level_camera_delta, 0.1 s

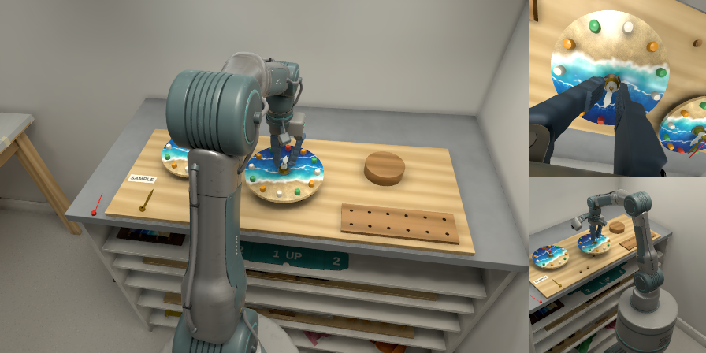R 5 682 744, -3 100 0, -98 -3 17, 22. Base. Camera 789, -4 71 71, 100 5 0

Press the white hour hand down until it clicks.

R501501501499500500500
